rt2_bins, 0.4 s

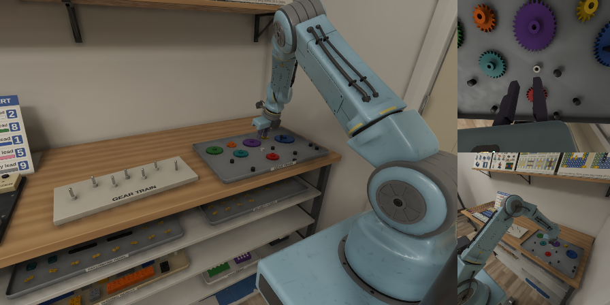R 659 -143 82, 29 5 -96, 18 -98 0, 24. Camera -67 413 455, 79 -42 -45, -47 -88 1

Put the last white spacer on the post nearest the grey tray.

0 127 115 106 128 127 123 170
